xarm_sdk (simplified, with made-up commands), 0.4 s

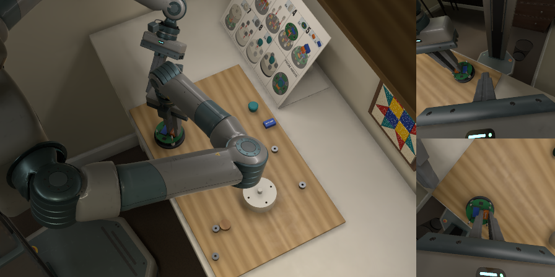R 480 -29 59, 0 -1 -100, 45 -90 1, 15. L 497 109 104, -63 -31 -71, -43 90 0, 0. Base. Camera 34 -846 1534, 30 42 -86, 79 -61 -2
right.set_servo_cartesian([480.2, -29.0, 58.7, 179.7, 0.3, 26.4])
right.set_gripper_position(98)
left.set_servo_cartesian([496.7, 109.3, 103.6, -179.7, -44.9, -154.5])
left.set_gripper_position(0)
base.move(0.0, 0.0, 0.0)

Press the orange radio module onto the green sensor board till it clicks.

right.set_servo_cartesian([480.4, -28.9, 55.1, 179.7, 0.3, 26.4])
right.set_gripper_position(165)
left.set_servo_cartesian([497.2, 109.4, 103.0, -179.7, -44.9, -154.4])
base.move(-0.1, -0.1, 0.0)
